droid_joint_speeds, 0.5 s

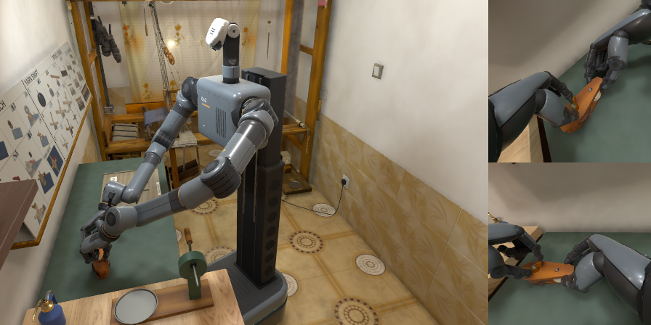R joints 22 27 -48 81 17 -25 92, 625 -30 32, 12 76 -64, 95 -27 -14, 11, tips 15 27 123, 25 63 124, 6 45 63, -13 42 57. L joints 64 43 -95 82 46 -24 52, 639 56 51, -3 -7 -100, -85 52 -1, 5, tips 19 -32 123, 25 -62 124, 6 -44 68, -13 -41 60. Torso joints 708. Base. Camera 770 1007 872, -55 -69 -47, -79 61 2

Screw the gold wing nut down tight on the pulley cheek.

[0.00, -0.01, 0.00, -0.01, 0.00, 0.01, 0.00, 1.00, 0.000, 0.000, 0.000, 0.000, 0.000, 0.000, 0.000, 0.000, 0.000, 0.000, 0.000, 0.000, 0.45, -0.13, -0.47, -0.14, 1.55, 0.38, -1.62, 1.00, -0.001, -0.010, -0.005, -0.002, 0.008, -0.005, 0.000, 0.000, -0.002, 0.000, -0.002, -0.001, 0.002, 0.000, 0.000, 0.000]
